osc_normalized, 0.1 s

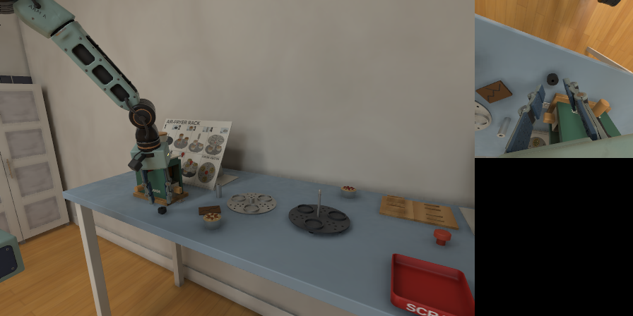R 458 -122 63, 22 13 -97, -51 86 0, 43. Base. Camera -81 -690 373, 86 45 -25, 46 -89 -2

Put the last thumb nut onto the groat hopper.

[0.003, 0.001, -0.016, 0.000, 0.000, 0.000, 0.38, 0.000, 0.000, 0.000]
